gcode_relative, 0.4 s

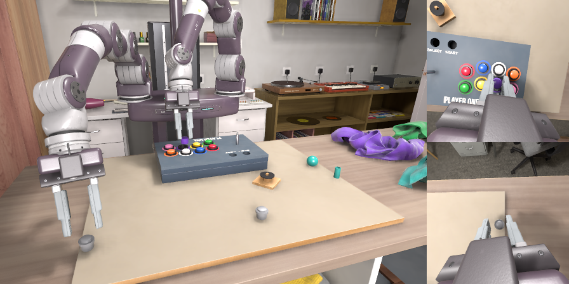R 705 -295 65, 44 9 -89, 18 -98 0, 37. L 403 -64 104, 37 -2 -93, -5 -100 0, 20. Base. Camera 1133 -192 353, -90 26 -34, 28 96 0

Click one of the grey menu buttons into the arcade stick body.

T2 G91 G1 X-10.4 Y-3.5 Z-5.2 A0.0 B0.1 C-0.1 S0.2
